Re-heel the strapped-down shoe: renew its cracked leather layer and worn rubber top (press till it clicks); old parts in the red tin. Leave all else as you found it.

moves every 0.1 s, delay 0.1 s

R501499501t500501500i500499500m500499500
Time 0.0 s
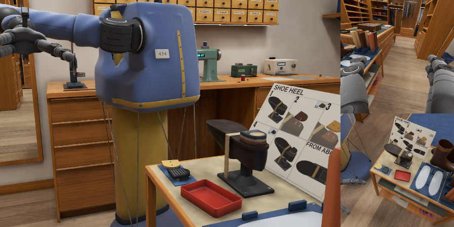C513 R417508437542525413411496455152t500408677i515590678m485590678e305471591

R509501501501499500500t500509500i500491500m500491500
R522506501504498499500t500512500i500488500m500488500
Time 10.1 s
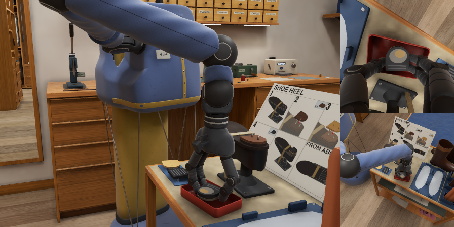C513 R528596444498600502431497572051t500463676i515536678m485536678e431466458

R500499501
hold
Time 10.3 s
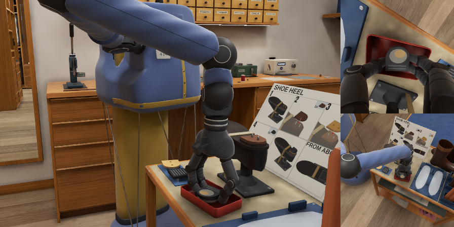C513 R528597444498600502431497572051t500463676i515536678m485536678e432467458

hold
Rt500518496i500486497m500486497
Rt500501500i500499500m500499500
Rt500499500i500501500m500501500
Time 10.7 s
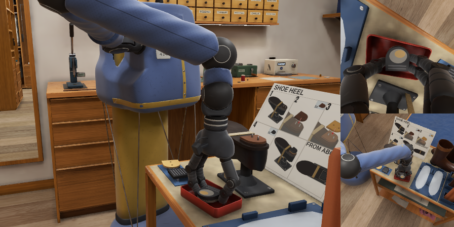C513 R528597444498600502431497572051t500463676i515536678m485537678e431467458

Rt500498500i500503500m500503500
Rt500497500i500503500m500503500
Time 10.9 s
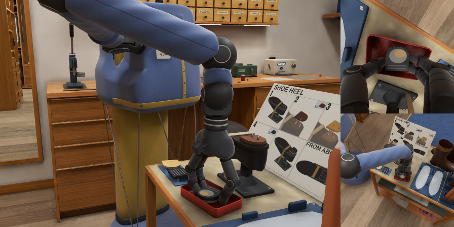C513 R528597444498600502431497572055t500461676i515538678m485538678e431467458

Rt500496500i500505500m500505500
Rt500495500
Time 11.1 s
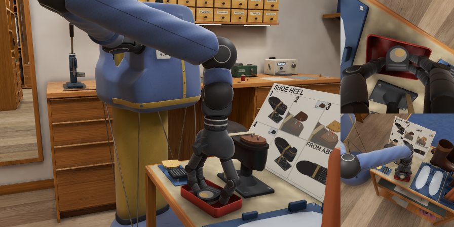C513 R528597444498600502431497572058t500459676i515539678m485539678e431467458

Rt500497500
Ri500501500m500501500
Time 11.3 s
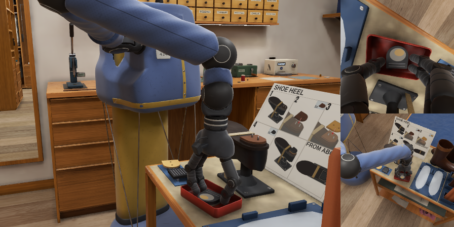C513 R528597444498600502431497572063t500457676i515542678m485542678e431467458

hold
R500491501
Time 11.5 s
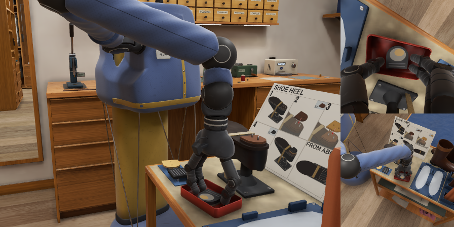C513 R528597444498600502431497572065t500455676i515543678m485543678e431467458

R500478501e498490502
R496473509500496500500e492484504
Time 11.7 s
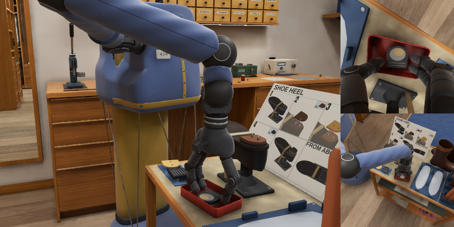C513 R528595444498600502431497572065t500455676i515543678m485543678e431466458

R489478524500488500500
R482487538500481500500
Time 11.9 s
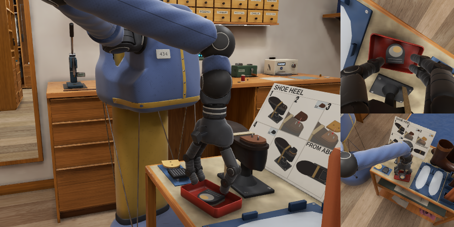C513 R526589446498600502427498569065t500455676i515543678m485543678e429462459

R476494548500474500500
R473499554500470500500e478495505
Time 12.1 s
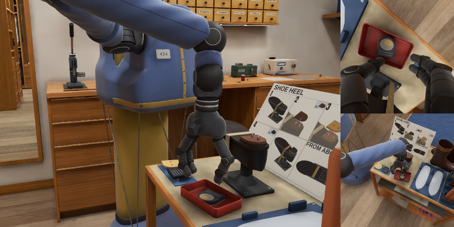C513 R522587455498600501417498556065t500455676i515543678m485543678e425460460

R474500556501468500500
R476499557501467501500
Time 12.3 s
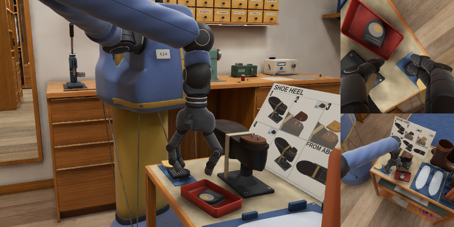C513 R516587467498600500406499534065t500455676i515543678m485543678e419458462

R476500557501468501500e489498503
R477501554501473501500e491499502
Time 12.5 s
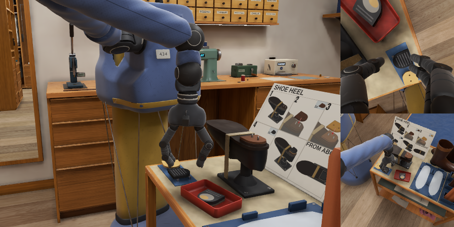C513 R511587480498600499400498510065t500455676i515543678m485543678e416458462

R479501549501480501500e493502501
R483501541501487501500e495502500
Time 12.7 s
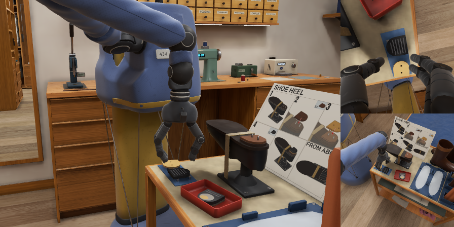C513 R505588491498600499400498491065t500455676i515543678m485543678e414457463

R486500531501494500500e495503501
R491500520501498500500
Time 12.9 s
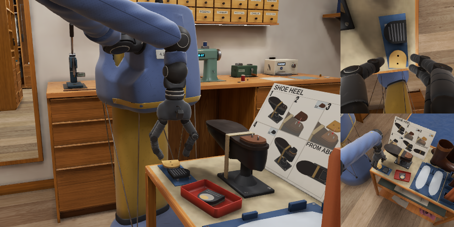C513 R502588499498600498402498483065t500455676i515543678m485543678e414457463

hold
hold
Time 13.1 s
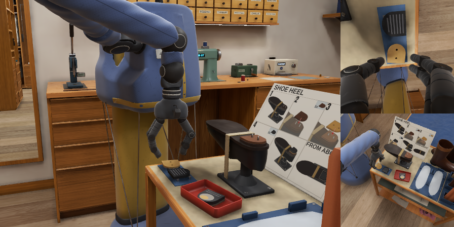C513 R500588502498600499402498482065t500455676i515543678m485543678e413457463

hold
hold
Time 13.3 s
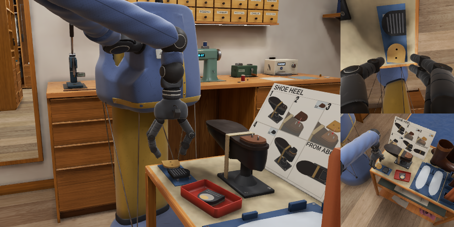C513 R500589502498600499402498482065t500455676i515543678m485543678e413457463

R501507501t500499500i500501500m500501500
R501516501
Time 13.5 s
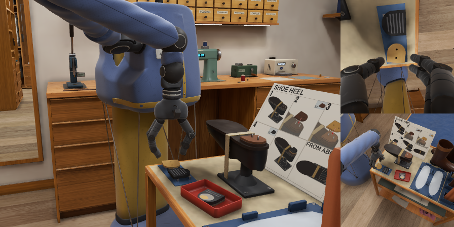C513 R500589502498600499402498482065t500455676i515543678m485543678e413457463

R501517501
R501514501i500501500
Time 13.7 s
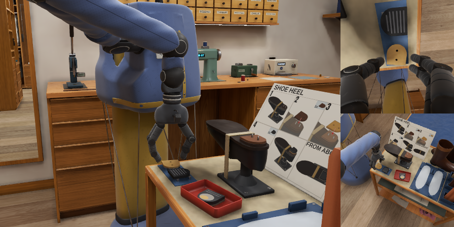C513 R500593502498600500402498482066t500455676i515543678m485543678e415460462

R501509501
R500505501
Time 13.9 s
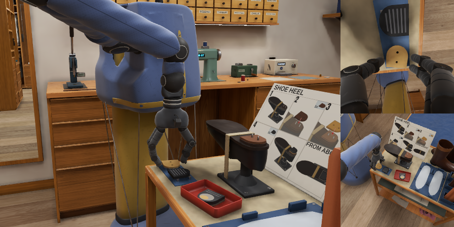C513 R501596502498600500402498482066t500455676i515544678m485544678e416462461

R500502501
hold
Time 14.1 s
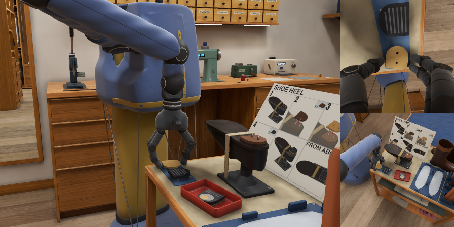C513 R501598502498600499402498482067t500455676i515544678m485544678e416463461

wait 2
Rt500505500i500495500m500495500
hold
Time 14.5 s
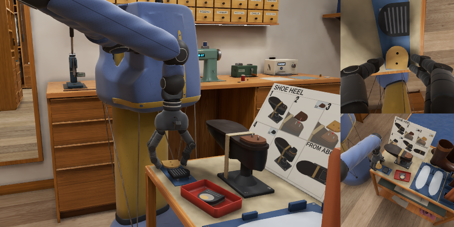C513 R501598502498600499402498482067t500455676i515544678m485544678e416464461

Rt500505500
Rt500505500i500495500m500495500
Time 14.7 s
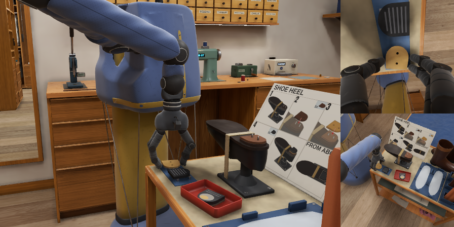C513 R501598502498600499402498482061t500458676i515541678m485541678e416464461

Rt500505500i500495500m500495500
Rt500500501i500495500m500500501
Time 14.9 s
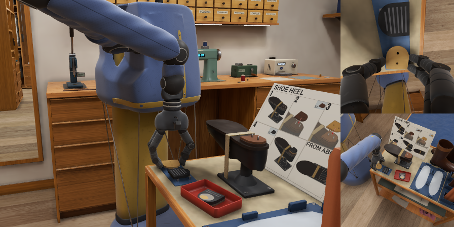C513 R501598502498600499402498482056t500460677i515538678m485538678e416464461

Rt500503500i500498500m500498500
Rt500509498i500495499m500494499
Rt500515496i500492498m500490497
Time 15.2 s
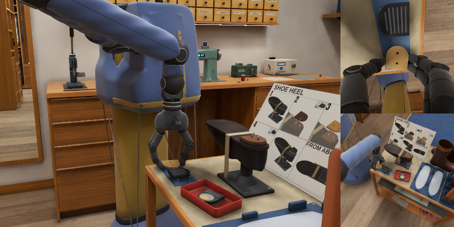C513 R501598502498600499402498482055t500460677i515537678m485538678e416464461

Rt500515496i500490498m500490498
R501491500t500515497i500488498m500488498
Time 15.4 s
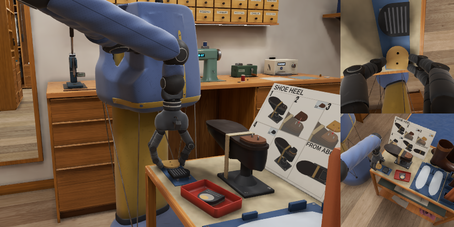C513 R501598502498600499402498482053t500462676i515537678m485537678e416464461

R502478496e491487505
R506465489500499500500t500514497e489478508
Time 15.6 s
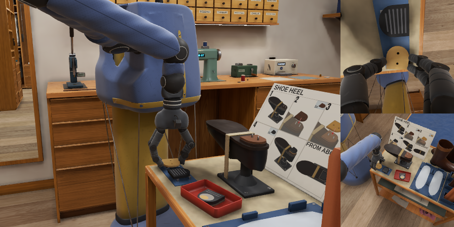C513 R501595501498600499402498482053t500462676i515537678m485537678e416463461

R511457481500498501500e490474509
R518453475500497501500e495473509
